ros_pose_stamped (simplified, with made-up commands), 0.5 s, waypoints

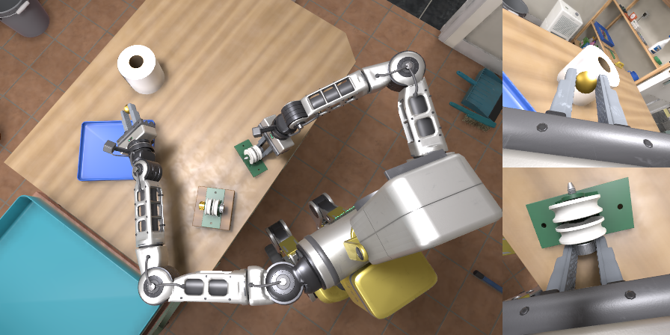R 396 62 32, 0 46 -89, 100 1 0, 24. L 669 358 152, 97 -13 -20, -1 -86 50, 24. Base. Camera 189 229 1026, 17 -10 -98, -51 -86 0
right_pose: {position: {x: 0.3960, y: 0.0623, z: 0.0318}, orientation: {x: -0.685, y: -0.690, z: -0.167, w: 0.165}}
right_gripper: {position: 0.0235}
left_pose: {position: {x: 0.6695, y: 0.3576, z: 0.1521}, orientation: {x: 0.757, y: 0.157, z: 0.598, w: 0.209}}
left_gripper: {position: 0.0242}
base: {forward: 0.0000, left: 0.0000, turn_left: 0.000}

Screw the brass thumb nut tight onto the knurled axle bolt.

right_pose: {position: {x: 0.3828, y: 0.0632, z: 0.0295}, orientation: {x: -0.781, y: -0.556, z: -0.231, w: 0.166}}
right_gripper: {position: 0.0003}
left_pose: {position: {x: 0.6162, y: 0.2519, z: 0.1728}, orientation: {x: 0.697, y: -0.009, z: 0.548, w: 0.461}}
left_gripper: {position: 0.0001}
